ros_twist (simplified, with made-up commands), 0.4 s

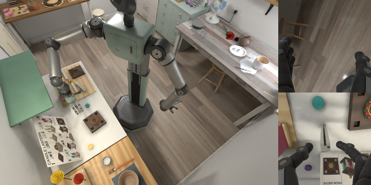R 506 -294 951, 3 3 -100, 41 91 4, 49, tips 0 -34 145, 23 102 129, 0 32 146, -23 103 129. L -24 492 703, -52 51 -68, 77 -7 -64, 126, tips 0 76 145, 23 -74 147, 0 -74 147, -23 -74 147. Base. Camera 816 434 2105, -49 -22 -84, -45 89 3

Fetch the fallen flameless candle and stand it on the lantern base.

right_twist: {linear: {x: -0.106, y: -0.005, z: 0.071}, angular: {x: 0.01, y: -0.03, z: 0.02}}
right_gripper: {position: 0.049}
right_thumb: {thumb_x: 0.000, thumb_y: 0.000, thumb_z: 0.000}
right_index: {index_x: 0.000, index_y: 0.000, index_z: 0.000}
right_middle: {middle_x: 0.000, middle_y: 0.000, middle_z: 0.000}
right_ring: {ring_x: 0.000, ring_y: 0.000, ring_z: 0.000}
left_twist: {linear: {x: 0.000, y: 0.000, z: 0.000}, angular: {x: 0.00, y: 0.00, z: 0.00}}
left_gripper: {position: 0.126}
left_thumb: {thumb_x: 0.000, thumb_y: 0.000, thumb_z: 0.000}
left_index: {index_x: 0.000, index_y: 0.000, index_z: 0.000}
left_middle: {middle_x: 0.000, middle_y: 0.000, middle_z: 0.000}
left_ring: {ring_x: 0.000, ring_y: 0.000, ring_z: 0.000}
cmd_vel: {linear: {x: 0.000, y: 0.000}, angular: {z: 0.000}}
